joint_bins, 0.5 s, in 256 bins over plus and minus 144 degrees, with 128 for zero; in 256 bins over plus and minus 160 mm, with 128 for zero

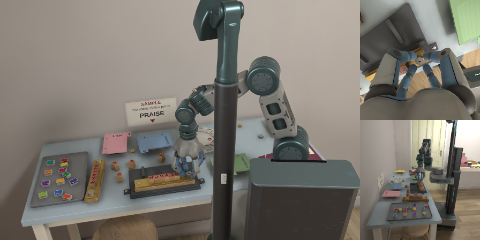R joints 23 -102 16 113 0 51 -133, 284 279 62, 0 0 -100, -85 -53 0, 29, tips 0 -24 158, 24 0 157, 0 24 158, -24 0 157. Torso joints 504. Base. Camera -758 192 920, 85 9 -52, 8 -100 -4

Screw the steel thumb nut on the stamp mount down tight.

127 129 128 129 128 127 110 46 128 128 128 128 128 128 128 128 128 128 128 128 128 128 128 128
